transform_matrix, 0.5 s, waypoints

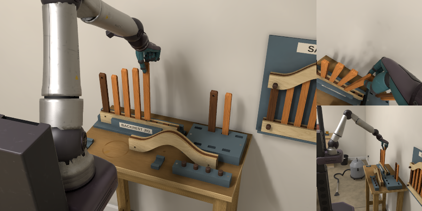R 650 15 1105, 5 0 -100, 100 -7 5, 1, tips 15 34 124, 16 55 126, 6 45 63, -10 43 56, -22 41 51. Base. Camera -539 -475 1761, 79 29 -54, 34 -94 -2
matrix: 0.068 0.997 0.046 0.650 0.998 -0.068 0.000 0.015 0.003 0.046 -0.999 1.105; gripper: 0.001; thumb: 0.015 0.034 0.124; index: 0.016 0.055 0.126; middle: 0.006 0.045 0.063; ring: -0.010 0.043 0.056; little: -0.022 0.041 0.051
base: 0.000 0.000 0.000

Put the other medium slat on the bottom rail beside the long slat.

matrix: 0.068 0.995 0.079 0.652 0.998 -0.068 -0.003 0.014 0.003 0.079 -0.997 1.104; gripper: 0.000; thumb: 0.017 0.047 0.120; index: 0.018 0.040 0.121; ring: -0.011 0.042 0.056; little: -0.021 0.041 0.051
